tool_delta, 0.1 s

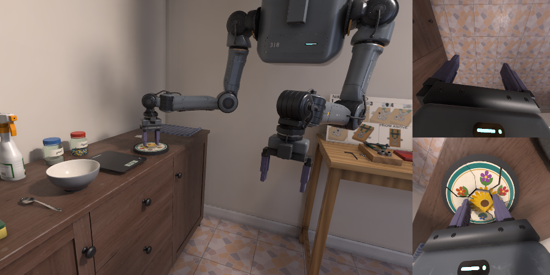R -258 333 1069, -1 100 0, -86 0 -50, 51. L 224 265 563, 0 100 0, 86 0 -51, 94. Base. Camera 1171, 1 26 96, 100 -5 0

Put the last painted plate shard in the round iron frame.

R500500503500500500490 B500500500
